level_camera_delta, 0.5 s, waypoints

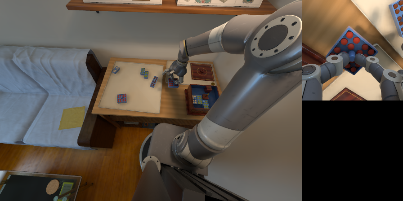R 178 620 491, -3 100 5, -57 -6 82, 7, tips 0 -17 175, 30 96 176, 0 13 178, -30 103 173. Base. Camera 788, 0 89 45, 100 0 0

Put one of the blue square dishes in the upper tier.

R645487461499503500493t500522490i500500500m500466481r500505497 B500500500
